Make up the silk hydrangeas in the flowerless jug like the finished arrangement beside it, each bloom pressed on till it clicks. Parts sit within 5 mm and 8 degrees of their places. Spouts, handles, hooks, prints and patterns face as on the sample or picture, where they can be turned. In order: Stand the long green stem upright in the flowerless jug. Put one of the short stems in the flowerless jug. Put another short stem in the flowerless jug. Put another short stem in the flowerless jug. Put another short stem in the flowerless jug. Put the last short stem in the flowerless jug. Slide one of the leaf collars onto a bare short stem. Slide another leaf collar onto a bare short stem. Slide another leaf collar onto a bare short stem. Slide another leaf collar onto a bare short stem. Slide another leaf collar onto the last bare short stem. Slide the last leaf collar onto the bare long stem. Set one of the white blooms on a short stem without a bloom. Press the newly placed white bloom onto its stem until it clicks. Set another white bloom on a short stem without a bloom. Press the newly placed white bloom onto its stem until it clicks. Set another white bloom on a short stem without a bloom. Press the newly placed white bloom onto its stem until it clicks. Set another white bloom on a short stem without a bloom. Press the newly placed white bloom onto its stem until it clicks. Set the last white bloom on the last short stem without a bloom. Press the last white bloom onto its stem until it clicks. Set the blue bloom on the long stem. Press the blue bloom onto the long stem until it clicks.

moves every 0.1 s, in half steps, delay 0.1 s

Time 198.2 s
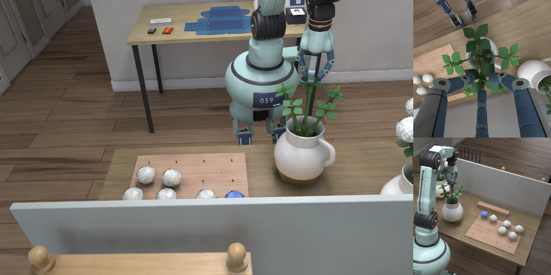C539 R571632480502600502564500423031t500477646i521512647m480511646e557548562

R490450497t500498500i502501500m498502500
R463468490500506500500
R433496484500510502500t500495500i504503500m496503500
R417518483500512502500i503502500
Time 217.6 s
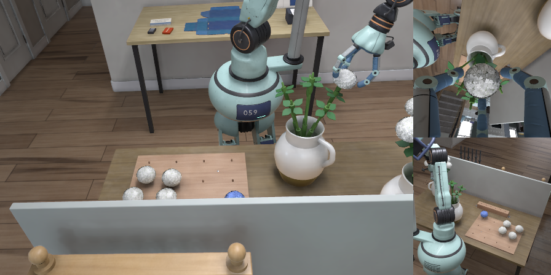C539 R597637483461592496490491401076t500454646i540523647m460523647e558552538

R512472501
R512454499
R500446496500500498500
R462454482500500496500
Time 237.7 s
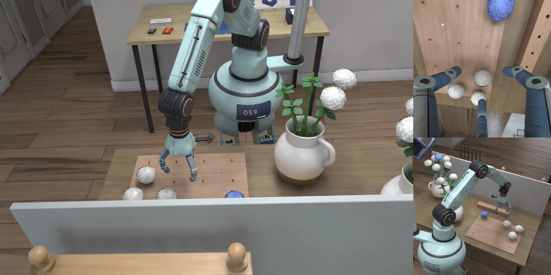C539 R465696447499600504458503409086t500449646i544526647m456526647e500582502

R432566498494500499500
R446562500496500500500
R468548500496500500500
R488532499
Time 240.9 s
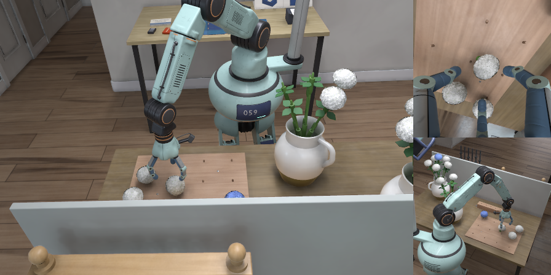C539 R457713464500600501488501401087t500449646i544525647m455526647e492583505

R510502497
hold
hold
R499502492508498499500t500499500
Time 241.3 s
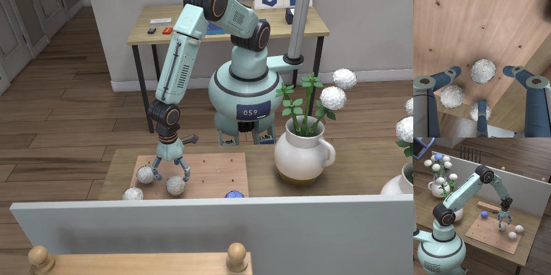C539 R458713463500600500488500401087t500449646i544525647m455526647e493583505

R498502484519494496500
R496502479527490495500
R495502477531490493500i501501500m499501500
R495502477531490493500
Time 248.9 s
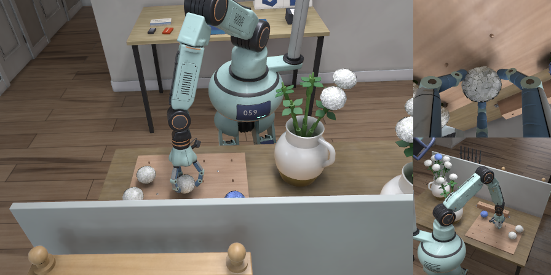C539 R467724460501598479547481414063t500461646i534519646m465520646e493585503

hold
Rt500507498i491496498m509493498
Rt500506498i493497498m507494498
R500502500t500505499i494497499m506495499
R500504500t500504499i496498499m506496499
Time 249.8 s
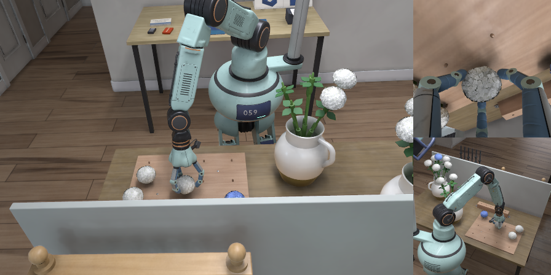C539 R467725460501598479547481414064t500461646i535520647m465520647e493586502

R500504500
R500504500t500503500
R500506500i497499500
hold
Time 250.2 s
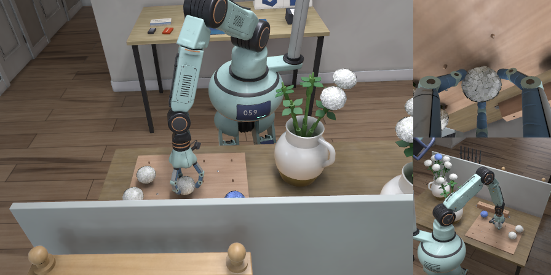C539 R467726460501598479547481414064t500460646i535520647m465520647e493587502

R500500500
hold
Ri498498499m504498499
hold
hold
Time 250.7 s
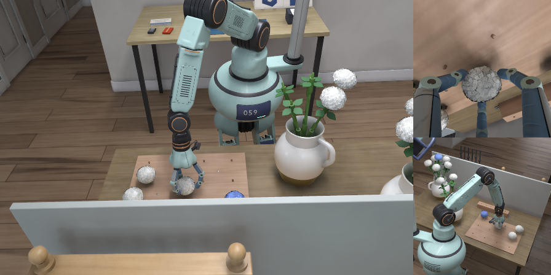C539 R467726460501598479547481414064t500461647i535519647m465520646e493587502

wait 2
Rt500501500i499499500m502499500
R500502500t500499500i501500500m499500500
Rt500498500i502501500m498501500
hold
Ri501501500
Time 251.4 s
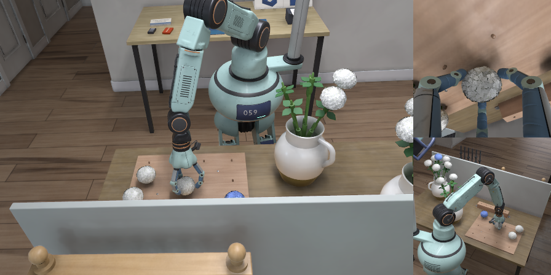C539 R467726460501598479547481414067t500459647i536520647m464521646e492587502

Rm501500500
Rm501500500
Rt500494500i505504500m495503500
Rt500491500i507505500m493504500
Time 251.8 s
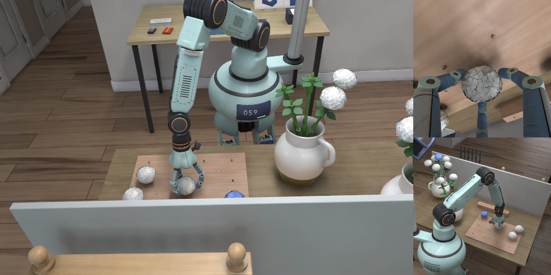C539 R467726460501598479547481414069t500458647i537521647m463521646e492587502

Ri506504500
Rt500496500
hold
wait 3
R502498498504500500500t500501500
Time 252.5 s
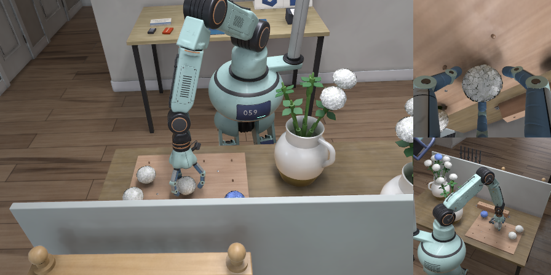C539 R467726460501598479547481414083t500450647i543525647m457525646e492587502

R502496498512500499500i499500500m501499500
R502494498520500500500t500504500i495497500m505497500
R502494498524500501500t500501500i499500500m500499500
R500494498522500500500t500504500i495497500m505497500
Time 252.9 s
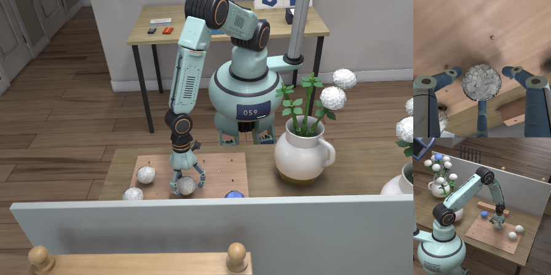C539 R468725460501599489547490412079t500452647i541524647m459524646e495588500

R498494500518500502500t500499500i501500500m499500500
Rt500499500
R500500500504500500500t500499500
R500500500i501501500m499501500
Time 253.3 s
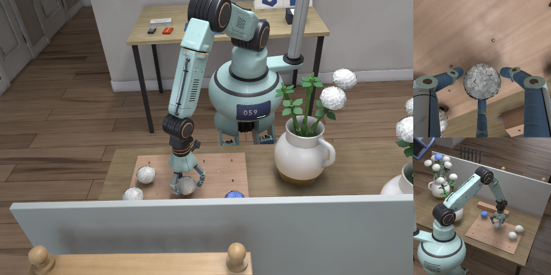C539 R468724460500600500547500412078t500452647i541523647m459523646e496589499

hold
Rt500501500i499500500m501500500
R500504500t500504499i494497499m506497499
R500508502t500505500i496498500m504498500
Rt500505500i496497500m504497500
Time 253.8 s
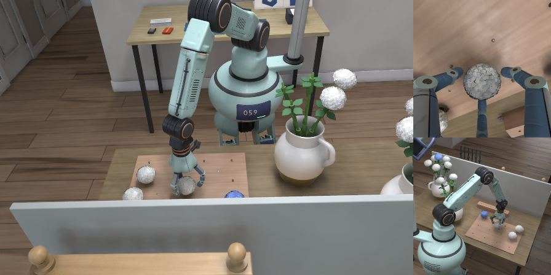C539 R468725460500600500547500412074t500454646i538522646m462522646e495590498

Rt500504501i496498501m504498501
Rt500505500i496498500
Rt500502500i498499500m502499500
Rt500505499i494496499m506496499
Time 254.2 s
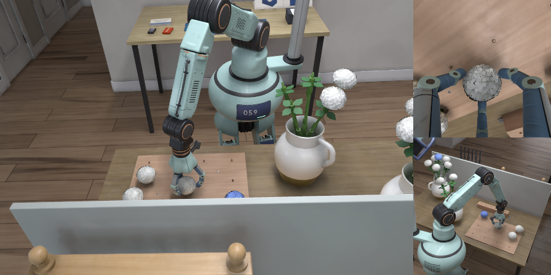C539 R468725460500600500547500412068t500458647i536521647m464521647e495590498

Rt500506499i491495498m509494498
hold
Rm508495498
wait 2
R500494500
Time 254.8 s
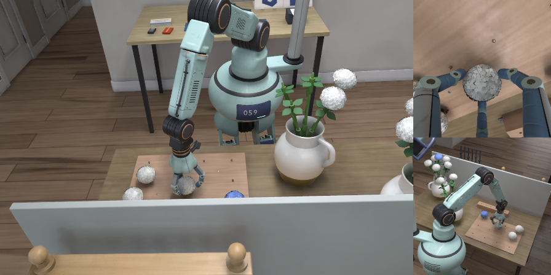C539 R468725460500600500547500412066t500458647i535520647m464520647e495590498

R500488500
R500476500
R500466500
R500460498
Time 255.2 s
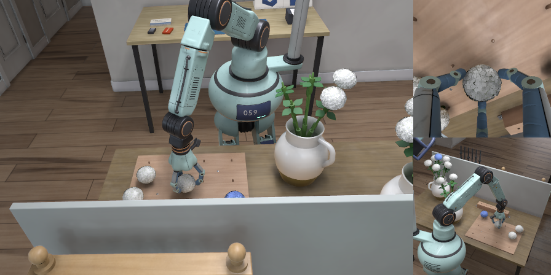C539 R468721460500600500547500412066t500458647i535520647m464520647e496586500

R500464500
R500472500
R500484500
R500492500
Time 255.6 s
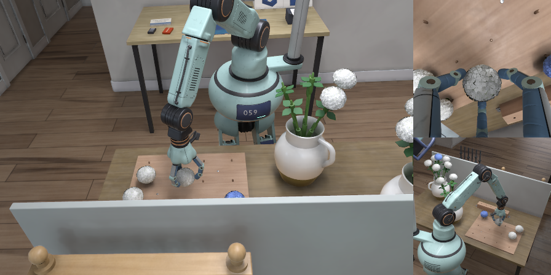C539 R468715460500600500547500412066t500458647i535520647m464520647e498582503

hold
hold
hold
R507492505
R519480510498500500500
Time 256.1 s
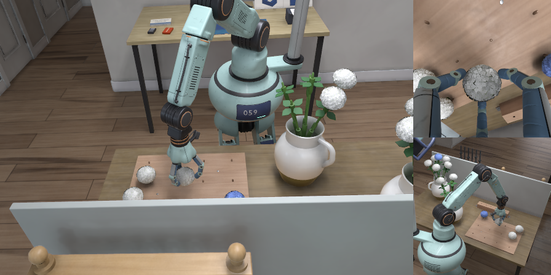C539 R468714460500600500547500412066t500458647i535520647m464520647e498581503

R534462520496500502500
R549446530494500501500
R560434535494500501500i493495498
R564428537494500501500
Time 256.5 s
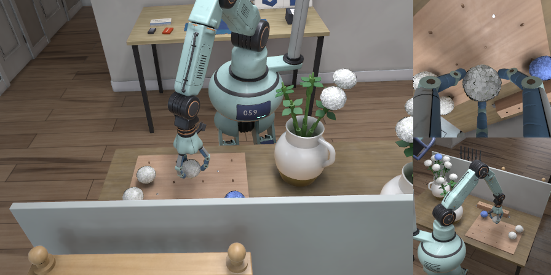C539 R476705465499600496547497412066t500458647i535520647m464520647e506569511

R568426540494500501500
R568426540494500501500
R568424540494500499500
R568424540494498499500
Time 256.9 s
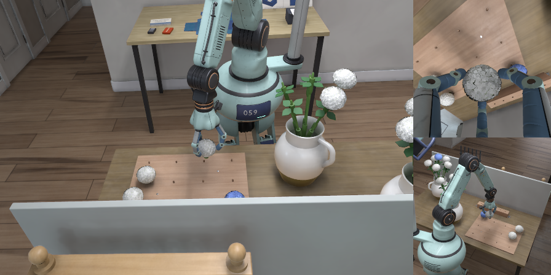C539 R491688474497600491547493412066t500458647i536520646m465520647e519555527

R566426540494498501500
R568428538494500501500
R568428538494500499500
R566426540494500499500
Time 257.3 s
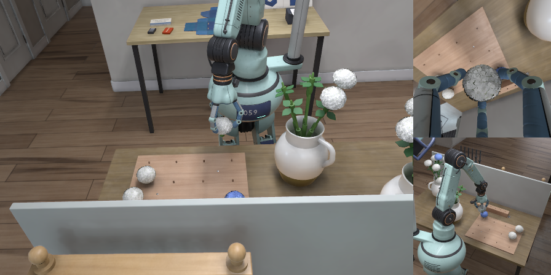C539 R506672483496599485548489413066t500458647i536520646m465520647e531545549

R566424540492500501500
R568424540492500501500
R568426538494498499500
R568426538494498499500
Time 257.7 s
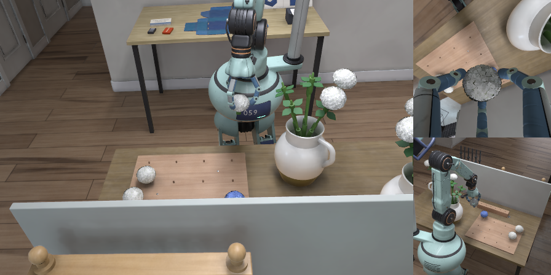C539 R520656492495598479548484414066t500458647i536520646m465520647e537543576

R570424538494500501500
R568424540494500501500
R568424538494500499500
R572426536494500499500
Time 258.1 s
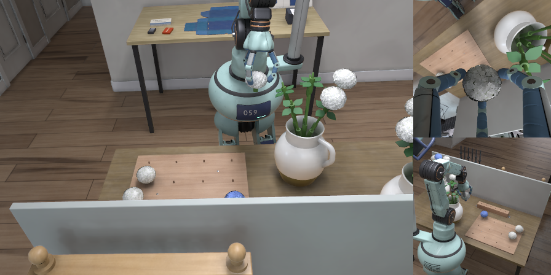C539 R534640500493596474548480415066t500458647i536520646m465520647e528547599

R581436531494498499500
R590448522494498501500
R600468509492500501500
R609488500492500501500
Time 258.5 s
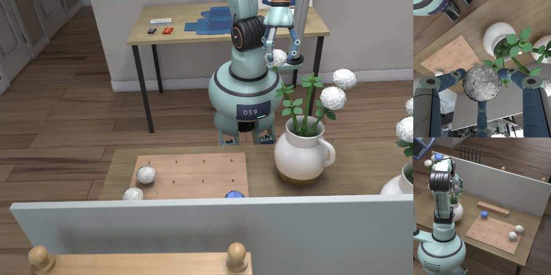C539 R552628507492595468549476416066t500458647i536520646m465520647e508549595

R603502494494500499500
R592508490496498500500
R561514491496498500500
R527518491
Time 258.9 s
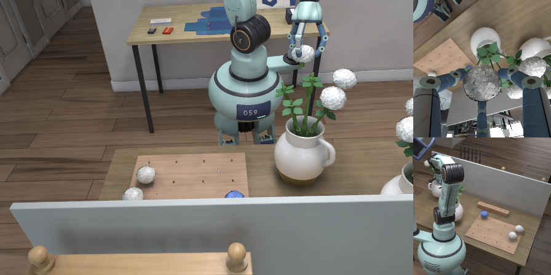C539 R572628505491593464550473418066t500458647i536520646m465520647e511546577

R507514495
Rt500507498i492497499m507495498
R500500500
hold
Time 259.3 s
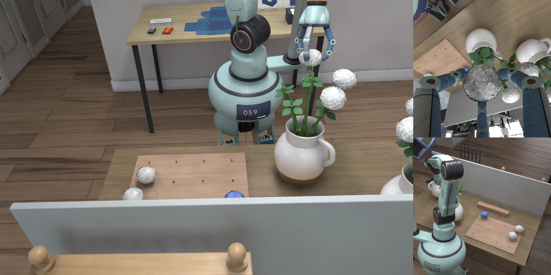C539 R574630505492593463550472418066t500459647i536520646m465520646e512545576

hold
R502502502
R502504502
R504506504
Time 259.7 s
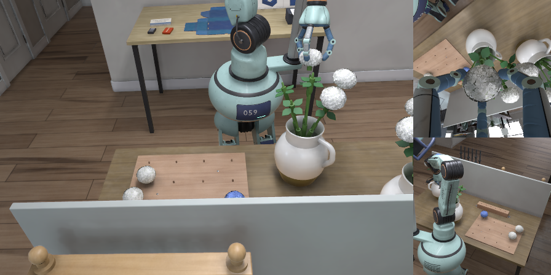C539 R574631505492593463550472418066t500459646i535521646m464520646e512545576

R506506505
R505506507
R505508507
R503508506
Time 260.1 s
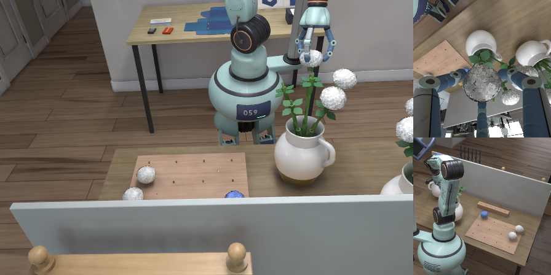C539 R575632506492593463550472418066t500459646i535521646m464520646e512545575

R503508506
R505508507t500506499i493495498
R506508505
R502508502
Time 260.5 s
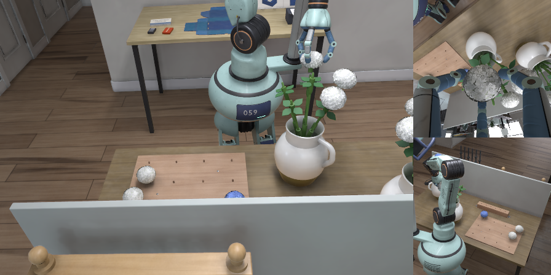C539 R576634507492593463550472418066t500459646i536520646m464520646e513545574

R500508500
R500510498
R500510496
R498510496
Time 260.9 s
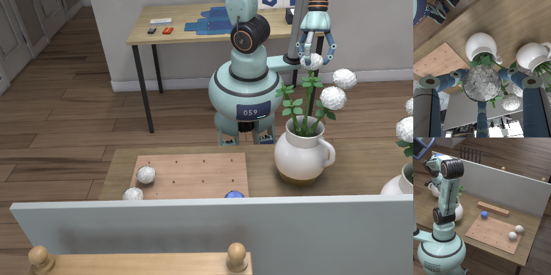C539 R576636507492593463550472418066t500459646i536520646m464520646e514545574

R498510496
R498508496
R500506498
hold
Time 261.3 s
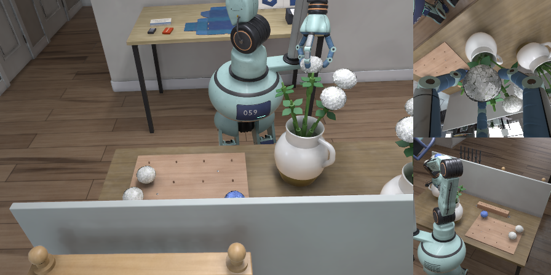C539 R576638506492593463550472418066t500459646i536520646m464520646e515545573

R500500500
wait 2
Rt500503499i496498499m504497499
Rt500499500i499500500m501500500
Rt500498500i502501500m498501500
Rt500496500i504502500m496502500
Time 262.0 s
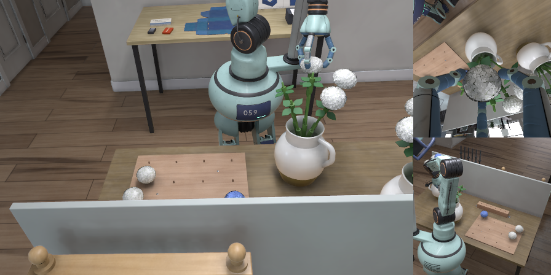C539 R576638506492593463550472418068t500457646i536521646m464521646e515545573

Rt500495500i505503500m495503500
hold
hold
hold
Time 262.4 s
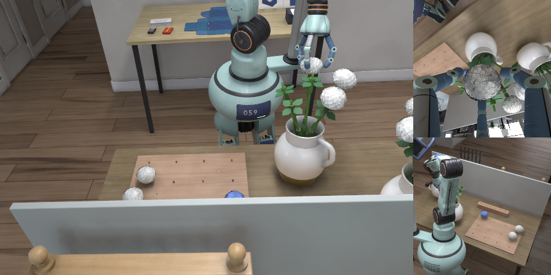C539 R576638506492593463550472418079t500452646i541523646m459523646e515545573

R500496502t500501500i499500500m501500500
R502490504
R502490504t500512500i490494500m510494500
R500494502i490494500m510494500
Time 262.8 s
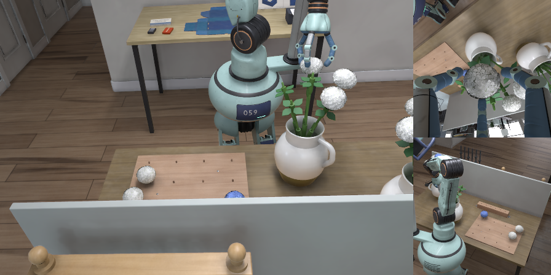C539 R576636507492593463550472418075t500455646i539523646m461523646e514545574

Rt500504499i494496499m506497499
Rt500516495i479488493m521488493
Rt500530488i464479481m536479481
Rt500538482i456475471m544475471
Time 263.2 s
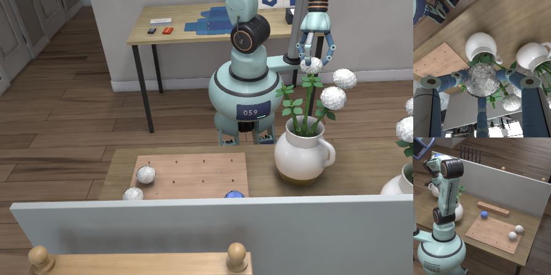C539 R576636507492593463550472418056t500464645i531517645m469518646e514545574

R500504498t500536483i457476472m542476472
R498510496t500533485i459478475m540477475
R499516494t500530488i461479478m537477478
R497522492502500502500t500528489i463480480m535478480
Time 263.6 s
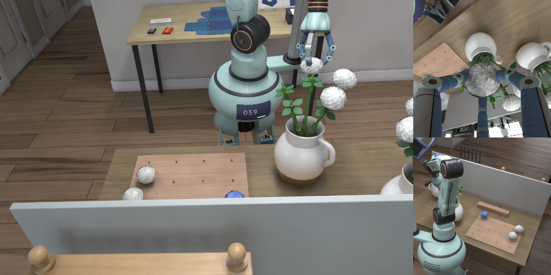C539 R576636507493593463550471418054t500465645i531517645m470519645e514545574

R497528490i464480481m534479481
R495532487t500527489i465480481
R496534485t500527490i465480482m534479482
Ri464480481m534478481
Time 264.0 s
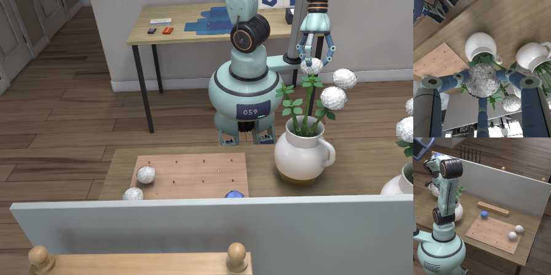C539 R576637507493593463550471418055t500466644i532518645m470520645e515544573

R497528488t500528489i462478480m536477480
R497520492t500529488i461478478m537476478
R498510496
R500502500
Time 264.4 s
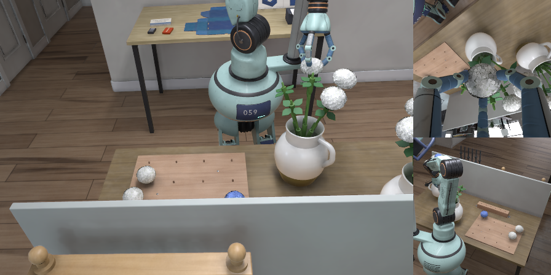C539 R576636507492593463550472418055t500466644i531518645m470519645e514545574

R500500500t500515495i479488492m520487492
R498500500t500499500i500500501m500501500
Rt500498500i502501500m498502500
R500500500t500496500i504502500m497502500
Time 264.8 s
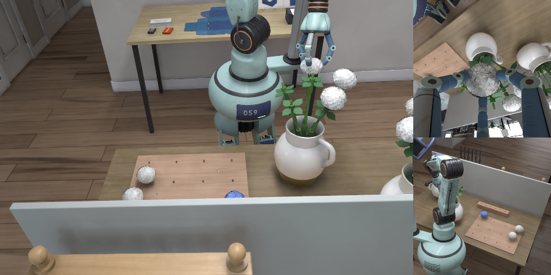C539 R576636507492593464550472418058t500464645i533519646m469520646e514545574

Rt500493500i506504500m493503500
Rt500491502i507505501m492503501
Ri505503501m494502501
hold
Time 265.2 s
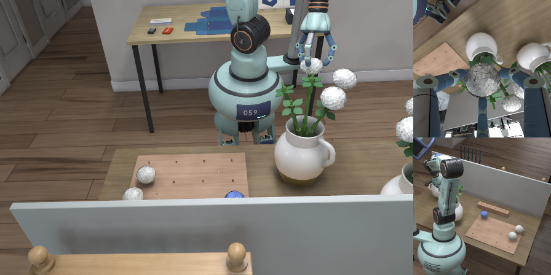C539 R576636507492593464550472418074t500455646i539523646m462523646e514545573

hold
Rm499500500
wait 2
R502490504
R501476510
R500458514
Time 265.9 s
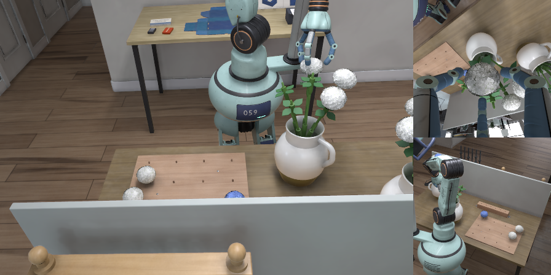C539 R576634508491593464550472418076t500454647i540523646m460523646e513545574

R492448513
R461454492502500498500
R427468466504500498500t500499500m499500500
R409476453506502499500
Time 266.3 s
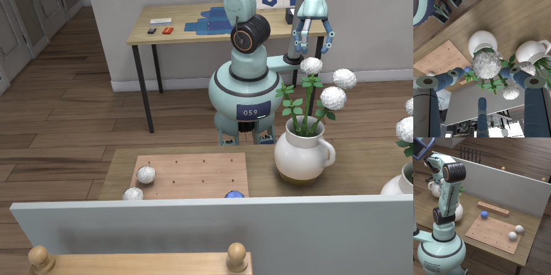C539 R568624506493594465550473418076t500454647i540523646m460523646e508547583

R407482451506502501500i501501500
R405488449506500501500
R405494451506500501500t500499500m499501500
R401504454506500501500
